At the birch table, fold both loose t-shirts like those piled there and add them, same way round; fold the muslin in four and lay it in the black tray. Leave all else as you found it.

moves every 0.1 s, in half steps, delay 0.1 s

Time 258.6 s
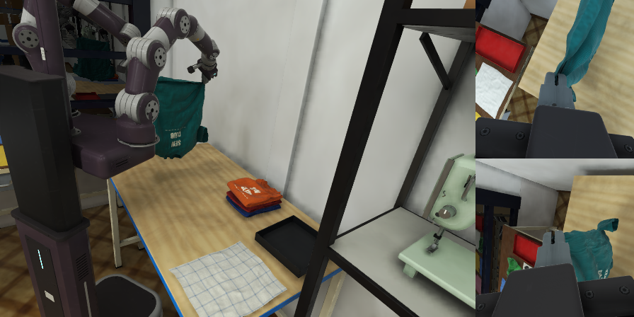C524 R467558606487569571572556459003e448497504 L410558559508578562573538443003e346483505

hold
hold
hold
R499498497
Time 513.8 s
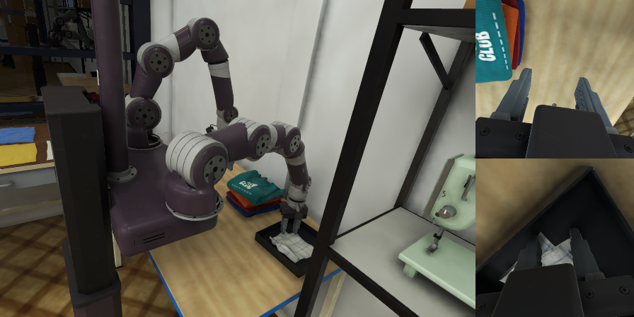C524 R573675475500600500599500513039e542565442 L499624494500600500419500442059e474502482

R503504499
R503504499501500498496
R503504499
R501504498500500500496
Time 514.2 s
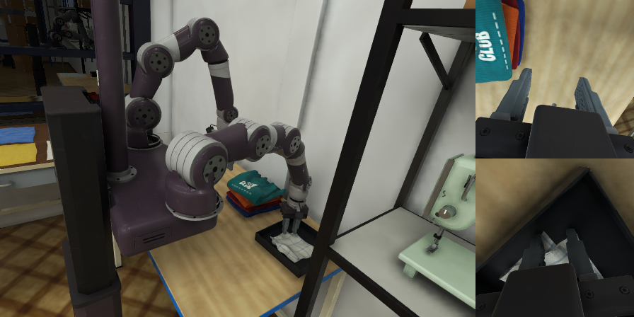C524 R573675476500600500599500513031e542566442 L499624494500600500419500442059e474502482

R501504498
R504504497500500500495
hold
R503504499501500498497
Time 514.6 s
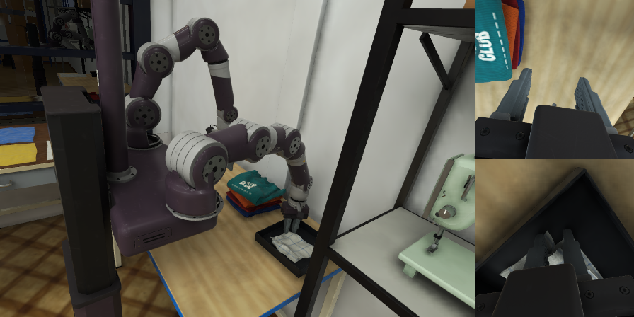C524 R574675476500600499599500513023e542566441 L499624494500600500419500442059e474502482

R503504499
hold
R501504498
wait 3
R499498497
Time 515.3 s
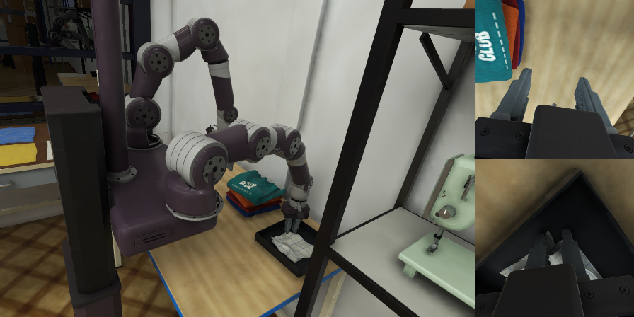C524 R574675476500600499599500513020e542567441 L499624494500600500419500442059e474502482

R499492497
R500486500
R498478504
R496468505
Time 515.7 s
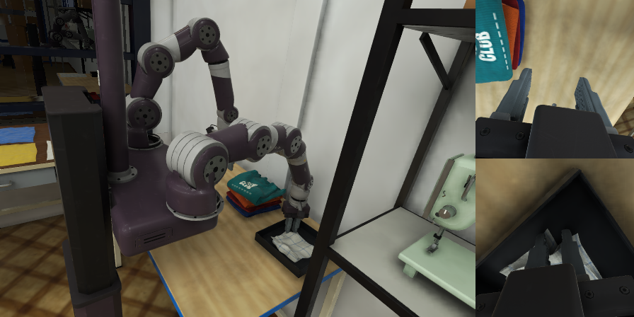C524 R575674476500600500599500513020e542565441 L500624494500600500419500442059e474502482

R496462503500500500504
R496464498500498500500
R494466493500496500510
R490454484500494500500
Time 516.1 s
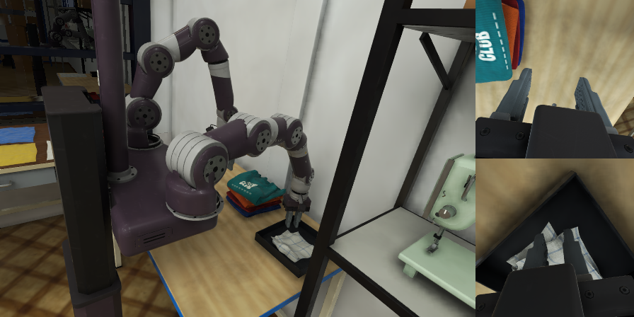C524 R574667477501600500599499514024e542558442 L500624494500600500419500442059e474502482

R484440477499490502508
R480436473499488502500
R477438469500488500503
R474442466500486500500
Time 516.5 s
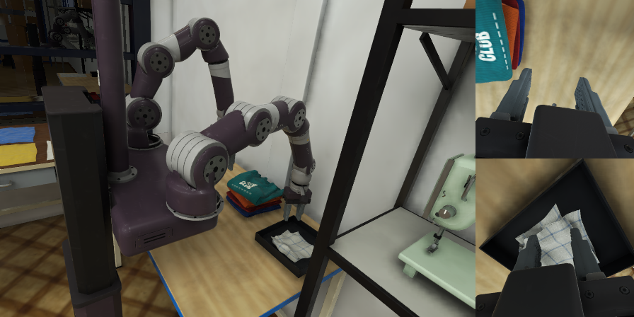C524 R571655472500600500598500521041e540544440 L500624494500600500419500442059e474502482

R472446465499484502504
R470448461499484502500
R467450458499484502504
R462454453499484502500
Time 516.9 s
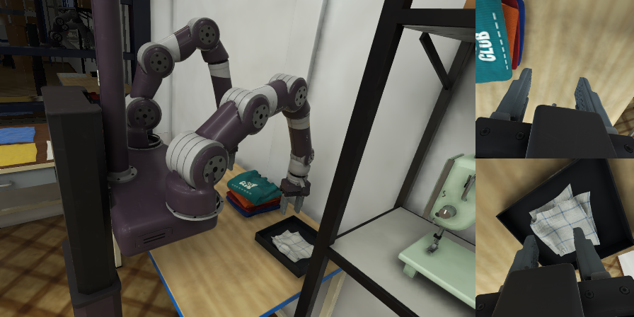C524 R565643465501600501595499532048e537529435 L500624494500600500419500442059e474502482

R460456450498484499503
R459458447498484499500
R455462445499484502504
R453466445499484502500
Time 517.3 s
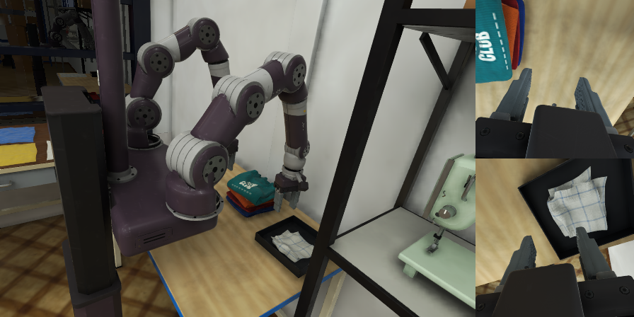C524 R557633454501600501590499543055e532516429 L500624494500600500419500442059e474502482

R453470445499484502500
R463478456499488502500
R475488468497492501500
R488494483
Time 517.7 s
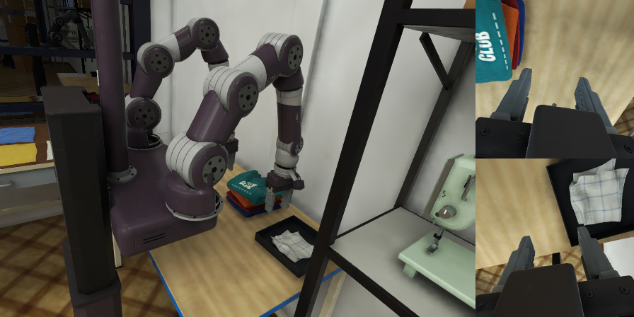C524 R547627443500600501585499553059e526506421 L499624494500600500419500442059e474502482

hold
hold
hold
hold
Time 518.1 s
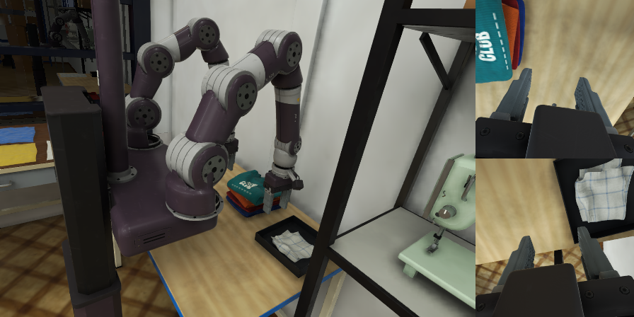C524 R547627442500600500584500554059e526506421 L500624494500600500418500442059e474502482

hold
hold
hold
hold
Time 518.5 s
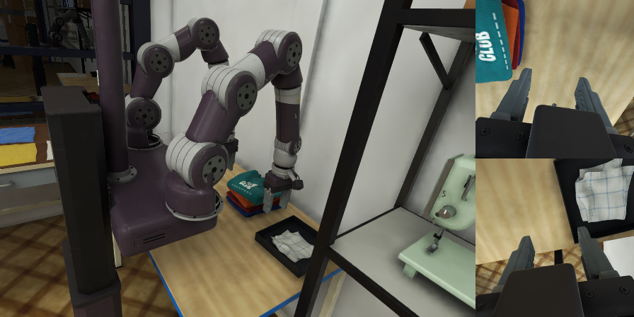C524 R546627441500600500584500554059e526506421 L500624494500600500419500442059e474502482

hold
hold
hold
hold
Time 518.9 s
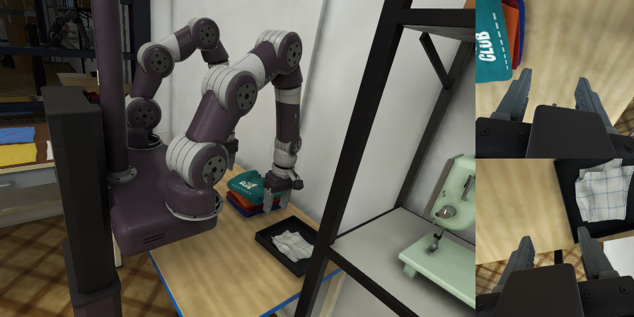C524 R547627442500600500584500554059e526506421 L500624494500600500419500442059e474502482

done
